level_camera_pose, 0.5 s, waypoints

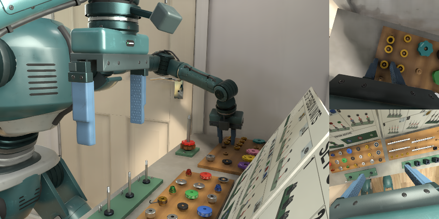R -65 91 370, 0 100 0, -41 0 -91, 110. L 234 299 990, 15 92 36, 91 1 -41, 34. Base. Camera 326, 0 19 98, 100 -2 0
R484523342500600500459500409110 L559575498515592536591501459034 B500500500

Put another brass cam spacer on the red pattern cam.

L559575498515592536591501459010 B499500500
